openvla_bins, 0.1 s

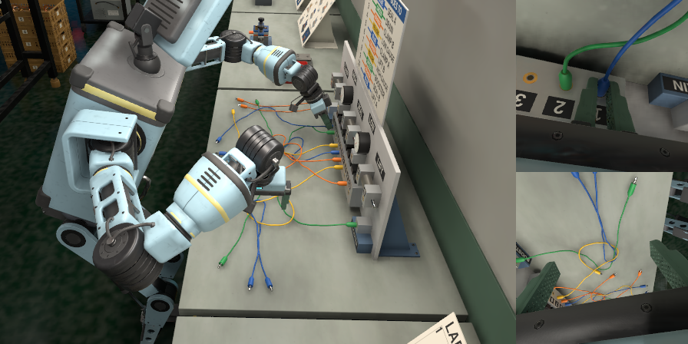R -1 71 1021, -2 55 84, -100 -3 -1, 110. L 260 -175 1645, 48 71 52, 2 -60 80, 12. Base. Camera 912, 2 -80 -60

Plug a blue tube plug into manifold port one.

128 128 128 128 129 129 254 128 128 128 128 128 128 66 128 128 128
